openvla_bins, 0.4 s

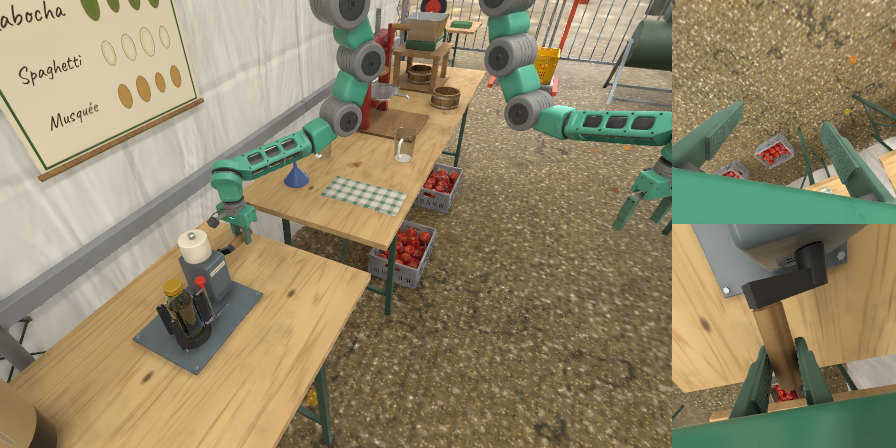R -293 55 1161, 4 78 63, -89 -26 37, 29. L 760 -8 917, 2 77 64, -97 16 -17, 104. Base. Camera 903, -2 -77 -64

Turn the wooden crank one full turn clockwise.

100 109 130 128 127 127 43 128 128 128 128 128 128 255 128 128 128
